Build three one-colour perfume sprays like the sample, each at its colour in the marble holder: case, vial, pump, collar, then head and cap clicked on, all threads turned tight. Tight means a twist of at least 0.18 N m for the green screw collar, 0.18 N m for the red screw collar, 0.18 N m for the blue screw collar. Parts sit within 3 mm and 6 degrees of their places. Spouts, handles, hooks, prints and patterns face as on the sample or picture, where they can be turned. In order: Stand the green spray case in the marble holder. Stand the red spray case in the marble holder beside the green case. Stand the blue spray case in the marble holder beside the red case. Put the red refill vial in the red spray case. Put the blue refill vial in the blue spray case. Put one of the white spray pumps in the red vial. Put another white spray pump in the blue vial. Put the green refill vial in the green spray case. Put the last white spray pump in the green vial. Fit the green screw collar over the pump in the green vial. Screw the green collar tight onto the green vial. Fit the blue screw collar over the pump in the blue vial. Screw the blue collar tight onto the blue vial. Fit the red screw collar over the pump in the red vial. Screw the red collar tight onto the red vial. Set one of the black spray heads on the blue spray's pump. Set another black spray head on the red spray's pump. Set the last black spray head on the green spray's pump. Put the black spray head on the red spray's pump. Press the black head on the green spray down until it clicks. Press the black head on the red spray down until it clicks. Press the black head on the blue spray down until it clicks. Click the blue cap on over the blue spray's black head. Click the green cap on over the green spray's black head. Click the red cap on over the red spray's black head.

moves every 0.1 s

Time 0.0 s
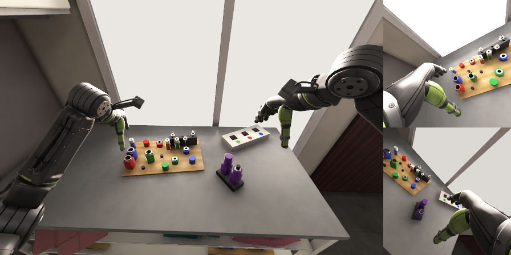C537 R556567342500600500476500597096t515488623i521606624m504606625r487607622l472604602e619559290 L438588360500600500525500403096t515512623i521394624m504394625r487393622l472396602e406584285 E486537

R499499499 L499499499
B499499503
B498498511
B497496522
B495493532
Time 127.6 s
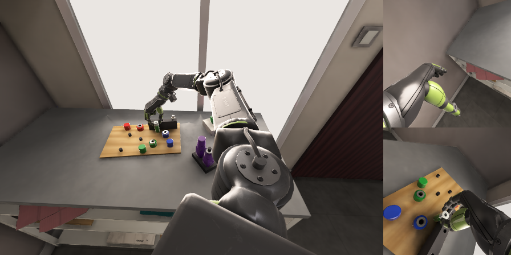C541 R452622407500600500404500471016t515530625i524562626m506561626r490540565l479539559e521554362 L362583271500600500589500455096t515512623i521394624m504394625r487393622l472396602e397581199 E437541

Rt500507498i500496499m500497499r500500497
Rr500501498l500501498
Rr500501498
R500497499t500506499
R500489499
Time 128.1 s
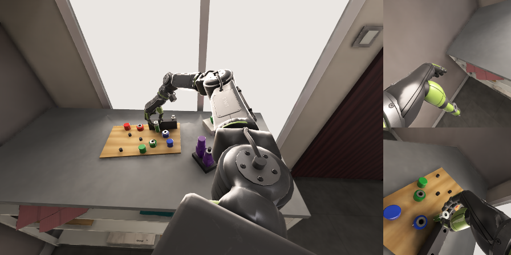C541 R452622407500600500404500471015t515531625i524561626m506561626r490541561l479540556e521554362 L362583271500600500589500455096t515512623i521394624m504394625r487393622l472396602e397581199 E437541

R500478498
R501463498t500507498r499501499l500500499
R501452498
R503445499
R509443500500503500500r500500499
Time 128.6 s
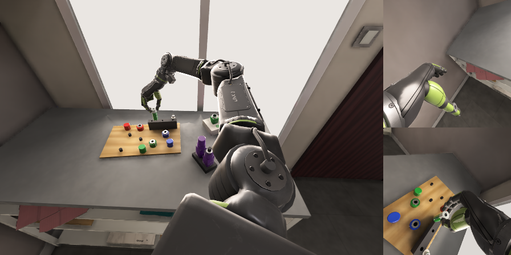C541 R453599407500600500404500471015t515531624i524561626m506562626r490542560l478540555e525548362 L362583271500600500589500455096t515512623i521394624m504394625r487393622l472396602e397581199 E437541

R526456503500511500500
R544473505500517500500
R555490507500521500500m500496498l500500499
R557502507500523500500i499496499
R556508507499523500500r500500499
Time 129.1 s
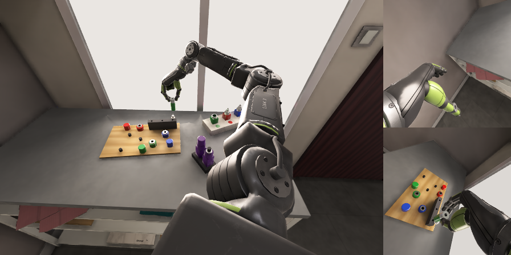C541 R479591411500600500400500508015t515531624i524561626m506561626r490541560l478540554e549551357 L362583271500600500589500455096t515512623i521394624m504394625r487393622l472396602e396581199 E437541

R556509507499523499500
R557508507500523499500e535524479
R557508507500523500500e532524477
R557509507499522500500e526519479
R557509507499522499500e523518478
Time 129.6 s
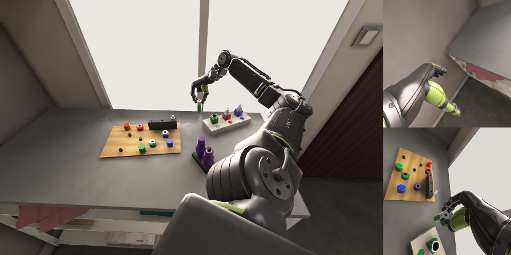C541 R511597416500600498413501550015t515531624i524561626m506561625r490541559l478540554e568564345 L362584271500600500589500455096t515512623i521394624m504394625r487393622l472396602e396581199 E437541

R552508507500521499500
R544507506500518499500
R530508504500512499500
R517509501500507499500
R507506500
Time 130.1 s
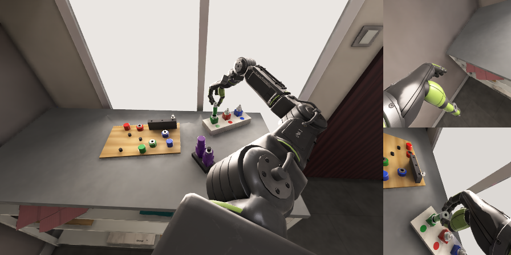C541 R528602418500600497428502570015t515531624i524561626m506561625r490541559l478540554e575569337 L362583271500600500589500455096t515512623i521394624m504394625r487393622l472396602e396581199 E437541

hold
hold
hold
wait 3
R499499498
hold
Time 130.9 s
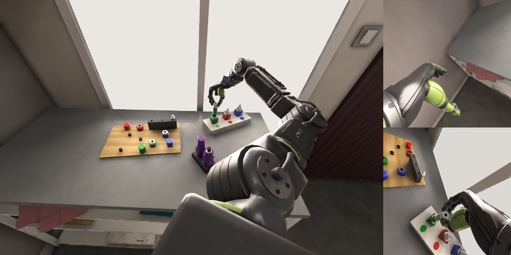C541 R528603419500600497428502569015t515531624i524561626m506561625r490541559l478540554e575569337 L362583271500600500589500455096t515512623i521394624m504394625r487393622l472396602e396581199 E437541

hold
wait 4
R501499499500500501500
R502501500499500502500
R501504500499500502500
R500505500
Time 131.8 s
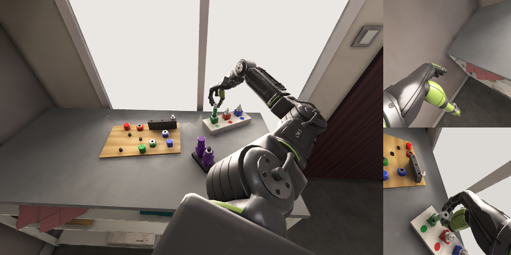C541 R528604419498600496428501569015t515531624i524561626m506561625r490541559l478540554e575569337 L362583271500600500589500455096t515512623i521394624m504394625r487393622l472396602e396581199 E437541

R501505499500500501500
R501504498
R500502498
hold
hold
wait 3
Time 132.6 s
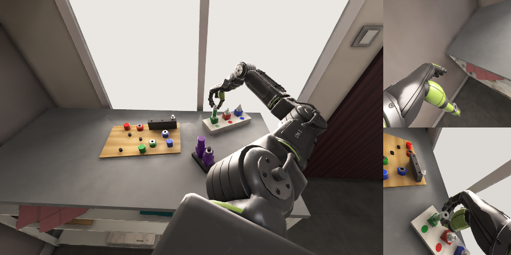C541 R528606419497600496428501569015t515531624i524561626m506561625r490541559l478540554e576570337 L362583271500600500589500455096t515512623i521394624m504394625r487393622l472396602e396581199 E437541

R500507499
R500515499
R501520499
R501521498
R501517498e499507499
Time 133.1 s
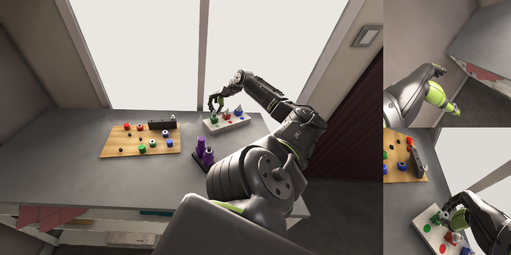C541 R529615419498600496428501569015t515531624i524561626m506561625r490541559l478540554e576571336 L362583271500600500589500455096t515512623i521394624m504394625r487393622l472396602e396581199 E437541

R500512499
R499505499
hold
Rt499508499i499496499m500498500l501501500
hold
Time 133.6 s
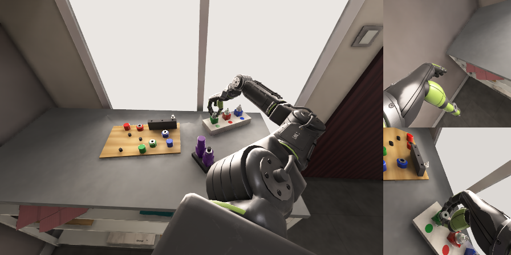C541 R528618419497600496428501569015t515530625i524561626m506561625r490541559l478540554e576573336 L362583271500600500589500455096t515512623i521394624m504394625r487393622l472396602e396581199 E437541

Rt500506499i499497499
Rt501502499i500499500m500499500l500499500
R501500499500501500500t501499499i500501500m500501499l500499500
Rt501497500i500504500m500503500
R500498499500501500500t500495500i500506500m500506500
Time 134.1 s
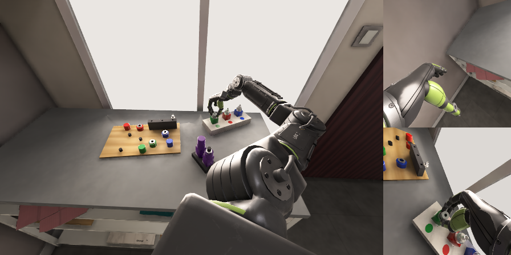C541 R529619419497600496429501570017t514529625i524561626m506561625r490541559l478540554e576573336 L362583271500600500589500455096t515512623i521394624m504394625r487393622l472396602e396581199 E437541

R496490499500502500500t500492500i500510500m500511501r500500502l500500502
R488483499500503500500t500495499i500507499r500500503
R471486499500506499500i500504500m500505500r500500504
R454492499501510499500i500501500m500500499r500501503l500500502
R443495499502512499500r500500502e484486519
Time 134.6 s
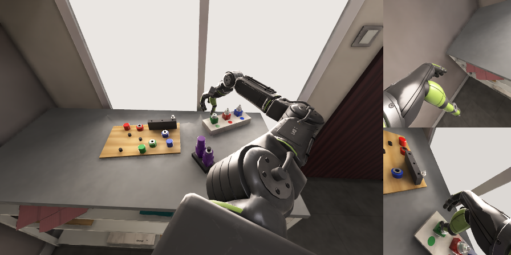C541 R516614419498600497436501577034t514522624i524571626m506572625r490541563l478540556e573568339 L362583271500600500589500455096t515512623i521394624m504394625r487393622l472396602e396581199 E437541

R439496499502513499500m500499500r500500502e477484524
R438495499501513500500l501500502e471479527
R439496499501513500500e464476528
R444496499501513500500r500499501
R451496500501512500500r500499501l500500501
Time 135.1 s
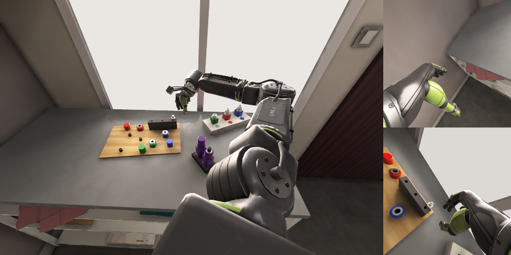C541 R486612419500600499454501589033t514522624i524571626m506571625r490541565l479540558e557557353 L362584271500600500589500455096t515512623i521394624m504394625r487393622l472396602e396581199 E437541

R467502499501508500500l500499501
R481506499501504500500
R493504499500502500500
R499500498
hold
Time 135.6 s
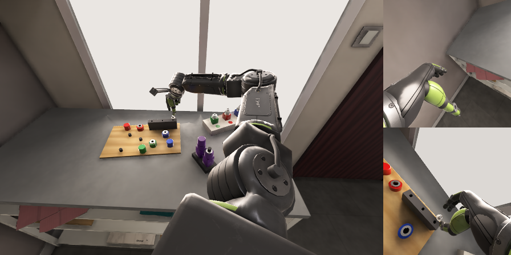C541 R473614420500600500464500593033t514522624i524571626m506571625r490540566l478539559e547552357 L362584271500600500589500455096t515512623i521394624m504394625r487393622l472396602e397581199 E437541

hold
hold
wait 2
R501506499t501504501i500496500m500496500
R502514499
R501516499
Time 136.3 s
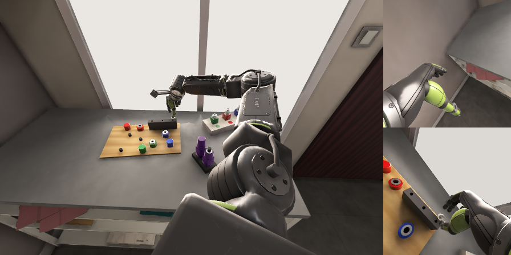C541 R473618420500600500464500593028t515525625i524568626m506568625r490540566l478539559e547552358 L362584271500600500589500455096t515512623i521394624m504394625r487393622l472396602e396581199 E437541

R501513499t500504499i500497499m500498499
R501507499t500501500i500499500m501500500
Rm500500501
Rm500501500
hold
Rt500506500i500494500m500494500
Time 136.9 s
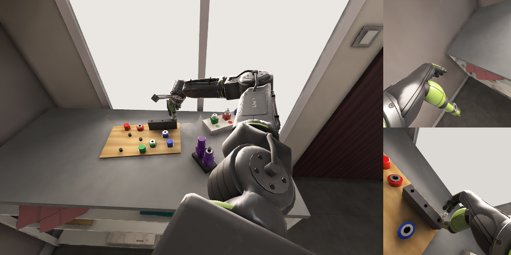C541 R473622420500600500464500593025t515527625i524567626m506567625r490540566l478539559e546552358 L362584271500600500589500455096t515512623i521394624m504394625r487393622l472396602e396581199 E437541

Rm500496501
Rt500506500i500494500m500496501
Rt500505500i500494500m500494500
Rt500505500i500494500
Rt500505500i500494500m500494500
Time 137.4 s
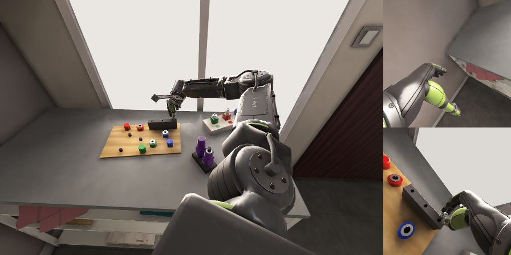C541 R473622420500600500464500593008t515535625i524558626m506559626r490540566l478539559e546552358 L362584271500600500589500455096t515512623i521394624m504394625r487393622l472396602e396581199 E437541

Rt500506500i500493500m500494500
Rt500503499i499498499m500498499
Rt500507497i499497498m500497497r500500498l500500498
Rr500500497l501500497
Rm500497498
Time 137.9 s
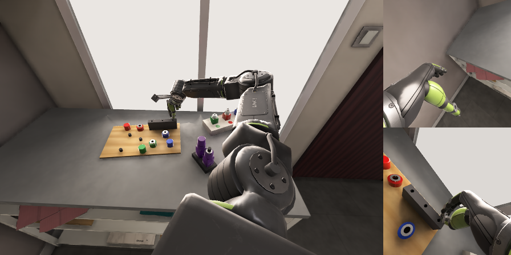C541 R473622420500600500464500593005t515536624i524555626m506557625r490540564l478539558e546552358 L362584271500600500589500455096t515512623i521394624m504394625r487393622l472396602e396581199 E437541

Rt501506498r500500497l501501497
hold
Rr500500497
Rr500501498l500501498
R500497498
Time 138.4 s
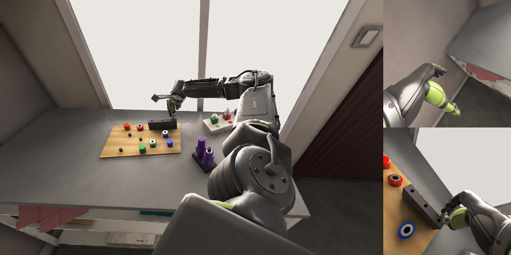C541 R473622420500600500464500593005t515537624i524555626m507558625r490540561l479540555e546552358 L362584271500600500589500455096t515512623i521394624m504394625r487393622l472396602e396581199 E437541

R500490498
R500480499
R501468499
R503458499501501500500
R514457498501503500500
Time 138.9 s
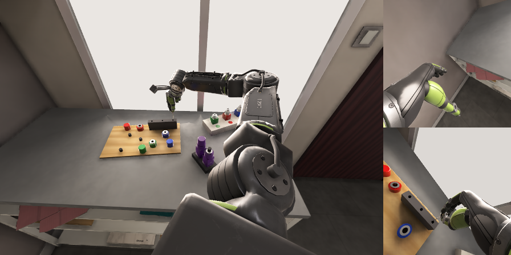C541 R474609420500600500465500594005t515537624i524555626m507558625r490541560l479541553e549552357 L362584271500600500589500455096t515512623i521394624m504394625r487393622l472396602e396581199 E437541

R528462498501506500500
R542476498502510499500
R551491497503512499500
R554498496503512499500
R555499496503512499500
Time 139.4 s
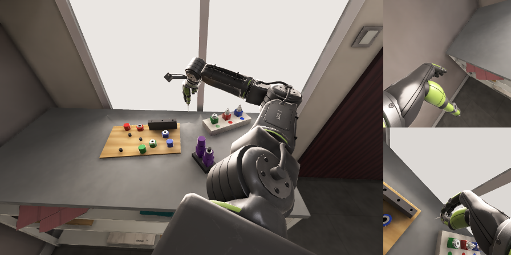C541 R497599419501600504482496598005t515537624i524555626m507558625r490541560l479541553e564560348 L362584271500600500589500455096t515512623i521394624m504394625r487393622l472396602e396581199 E437541

R555498497503512499500
R554498497503512499500
R549499497502511499500
R541501497502509500500
R526504498502506500500
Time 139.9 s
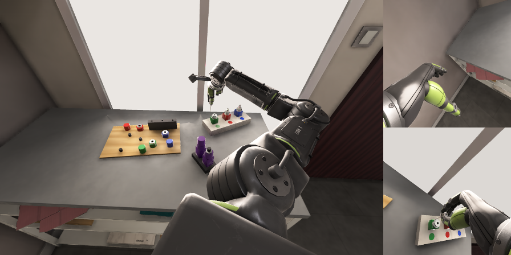C541 R525599418503600509503491600005t515537624i524555626m507558625r490541560l479541553e577567336 L362584271500600500589500455096t515512623i521394624m504394625r487393622l472396602e396581199 E437541

R515506498501504499500
R506504498
R501501499
hold
hold
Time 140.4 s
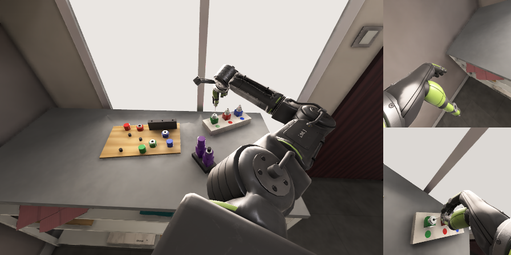C541 R529601418504599509506491599005t515537624i524555626m507558625r490541560l479541553e578568334 L362584271500600500589500455096t515512623i521394624m504394625r487393622l472396602e396581199 E437541

hold
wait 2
R501503500
R501507500e499504500
R501508500499500500500
R500506499
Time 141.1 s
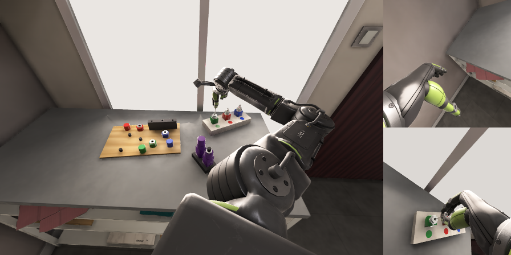C541 R529605419504600508506492599005t515537624i524555626m507558625r490541560l479541553e578569334 L362584271500600500589500455096t515512623i521394624m504394625r487393622l472396602e396581199 E437541

R500503499
hold
hold
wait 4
R500507498
R500515498
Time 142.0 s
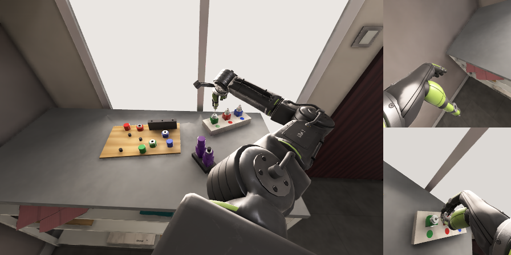C541 R529606419504600508506491599005t515537624i524555626m507558625r490541560l479541553e578568334 L362584271500600500589500455096t515512623i521394624m504394625r487393622l472396602e396581199 E437541

R500518499
R501518499
R501515499
R500511499
R500504498e500504499
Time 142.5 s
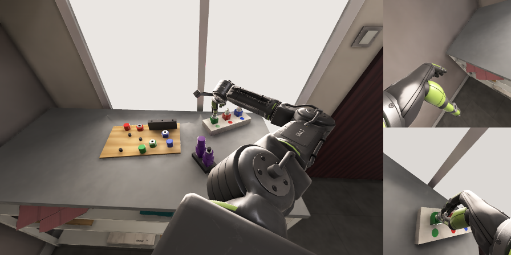C541 R529616419504600508506491599005t515537624i524555626m507558625r490541560l479541553e578569334 L362584271500600500589500455096t515512623i521394624m504394625r487393622l472396602e396581199 E437541

R500500498
hold
hold
R500498499500499501500t501504499m500498499r500501499
Rt500501500i500499500m500499500r500500499
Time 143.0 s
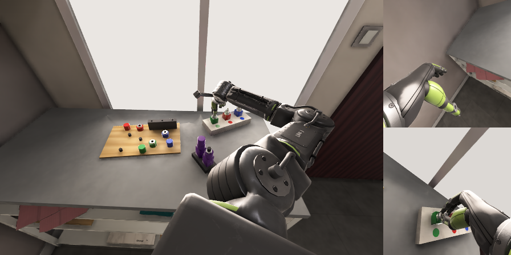C541 R529616418504600508506491599005t515537624i524555626m507558625r490541560l479541553e579569333 L362583271500600500589500455096t515512623i521394624m504394625r487393622l472396602e396581199 E437541

R501498499500499500500t500499500i500501500m500501500r500499500
R500497499t500497500i500503500m500503500r500499501
R499490498t500495500i500505500m500505500
R496484497500498500500t500483499i500520499m500518499r500500502l500499502
R481489490500495500500t500481500i500521500m500519500r500500503l500498503
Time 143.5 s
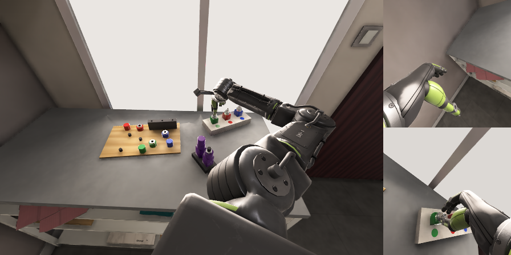C541 R528613418504600508504492600018t515530624i524562626m507564625r490541560l479540554e579569333 L362583271500600500589500455096t515512623i521394624m504394625r487393622l472396602e396581199 E437541

R465499482499491500500t500485500m500514500r500500504
R454505477498488500500i499506500l501499503e491496511
R450507476498487500500l500500502e489497513
R449507475498487501500r500500502e484494517
R449507475498487501500l500500502e483491518
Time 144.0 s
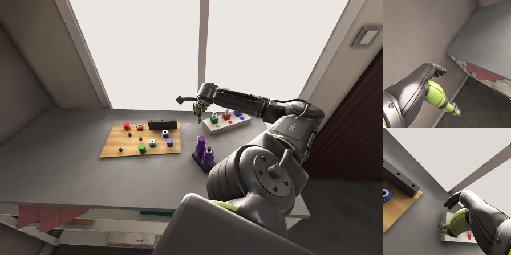C541 R506615408502600507485494599048t515515624i524578625m507578625r490541564l479539558e573566340 L362584271500600500589500455096t515512623i521394624m504394625r487393622l472396602e396581199 E437541

R450506475498487500500e480488520
R449506474498487500500e475487522
R450507474498487501500e473482522
R450507475498487501500
R449507475498487501500
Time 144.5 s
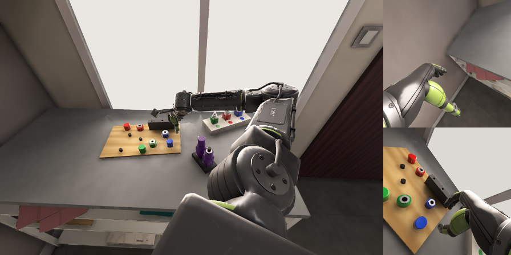C541 R475620393501600503459498591048t515515624i524578625m507578625r491540566l479539559e559558352 L362584271500600500589500455096t515512623i521394624m504394625r487393622l472396602e396581199 E437541

R451506476498488501500
R455506478498489500500
R462506481498490500500
R475508486499493501500
R487508492500496501500
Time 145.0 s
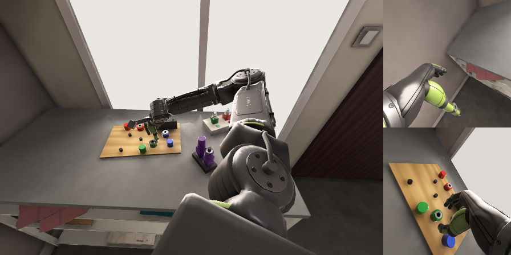C541 R453625383500600500442500581048t515515624i524578625m507578625r491540566l479539559e541552360 L362584271500600500589500455096t515512623i521394624m504394625r487393622l472396602e397581199 E437541

R495505496
hold
hold
hold
hold
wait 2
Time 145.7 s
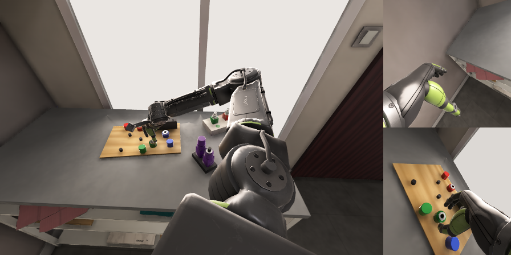C541 R451626382500600500441500580048t515515624i524578625m507578625r491540566l479539559e539551360 L362584271500600500589500455096t515512623i521394624m504394625r487393622l472396602e397581199 E437541

R501507500
R501515501
R500517500
R500514499e494506502
R501508499e498505501
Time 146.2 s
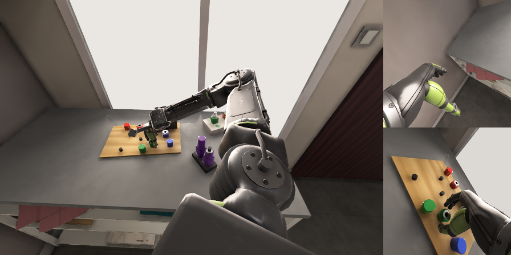C541 R451634383500600500441500580048t515515624i524578625m507578625r491540566l479539559e536552361 L362583271500600500589500455096t515512623i521394624m504394625r487393622l472396602e397580199 E437541

Re500502501
hold
hold
Rt500505500i500495500m500495500
hold
Rt500505500i500495500m500495500
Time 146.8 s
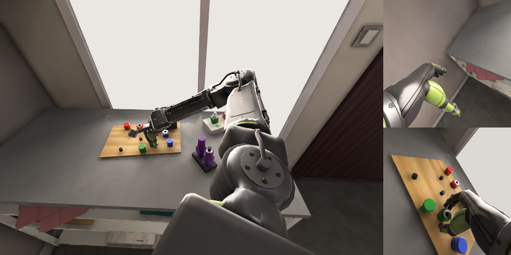C541 R451634383500600500441500580041t515518624i524574625m507575625r491540566l479539559e536553361 L362583271500600500589500455096t515512623i521394624m504394625r487393622l472396602e396580199 E437541

Rt500505500i500495500m500495500
Ri500495500m500495500
Rt500504500i500495500m500495500
Rt499500500i500495500m500495500
Rt500503499i500498499m500499499
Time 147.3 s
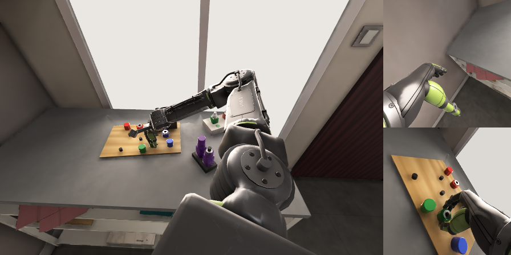C541 R451634383500600500441500580032t515521625i524569626m507569626r491540566l479539559e536553361 L362583271500600500589500455096t515512623i521394624m504394625r487393622l472396602e396580199 E437541

Rt501512498i499496499m499496499r500500499l500501499
Rt502521495i499494498m499494497r500500497l501500497
Rt502522495i499491498m499492497
Ri499489497m500490496r499500497l501500497
Rt501519495m500490497r499500497l501500497
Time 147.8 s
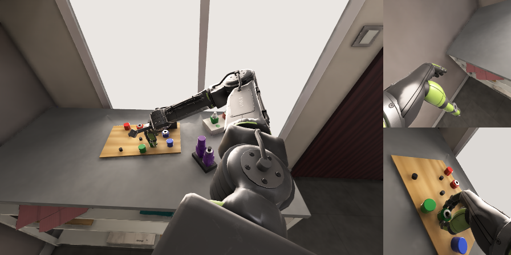C541 R451634383500600500441500580029t516524624i524569625m506569625r490540563l479539556e536553361 L362583271500600500589500455096t515512623i521394624m504394625r487393622l472396602e396580199 E437541

hold
Rr500500497l500500498
R500497499
R502488500r500501497l500501498
R506479501500498500500
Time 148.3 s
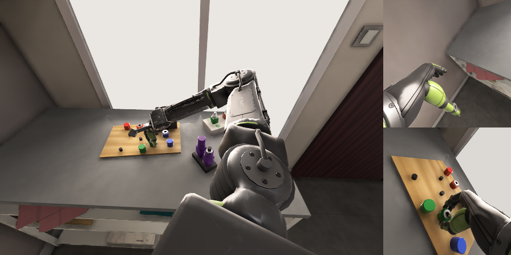C541 R451632383500600500441500580029t516524624i524568625m506568625r490540559l479539553e537553360 L362583271500600500589500455096t515512623i521394624m504394625r487393622l472396602e397580199 E437541

R518475507500492500500
R531476513500486500500r500501498l500501499
R539480517500483500500
R542483519500481501500
R542485519500481500500
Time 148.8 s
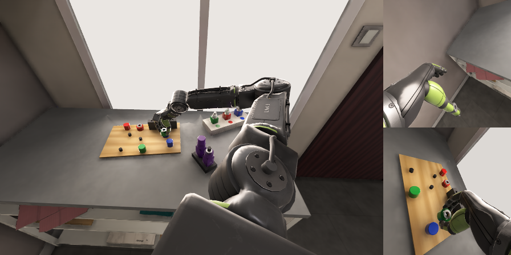C541 R468621391500600500422500563029t516524624i524568625m506568625r490542556l478541551e558557352 L362583271500600500589500455096t515512623i521394624m504394625r487393622l472396602e396580199 E437541

R542485519500481500500r500502499l500501499
R543485518500481500500
R543485518501480500500
R543485519501480499500
R542486519500481499500
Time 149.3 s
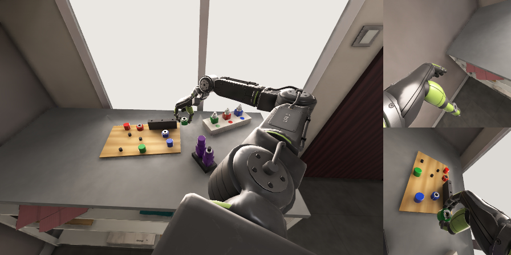C541 R490614401499600500406499535029t516524624i524568625m506568625r490543556l478542551e569560344 L362583271500600500589500455096t515512623i521394624m504394625r487393622l472396602e396580199 E437541

R542485518500481500500
R543485518500480500500
R543485519500480499500
R542485519500481499500
R541486518500482499500
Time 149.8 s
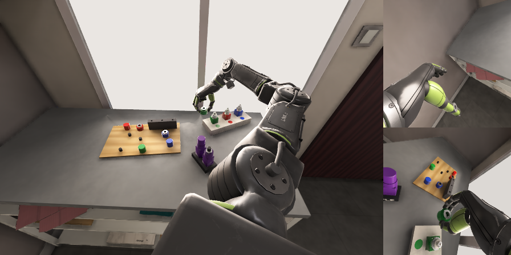C541 R513607411499600499400499499029t516524624i524568625m506568625r490543555l478542551e565559348 L362583271500600500589500455096t515512623i521394624m504394625r487393622l472396602e396580199 E437541

R537488516500483499500
R527494511500487499500
R517501507500492498500
R509503503500496498500
Rt500520495
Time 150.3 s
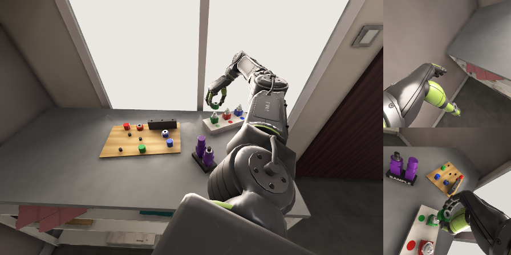C541 R528604418499600499403499476029t516524624i524568625m506568625r490543555l478542551e553554355 L362583271500600500589500455096t515512623i521394624m504394625r487393622l472396602e396580199 E437541

hold
hold
hold
hold
hold
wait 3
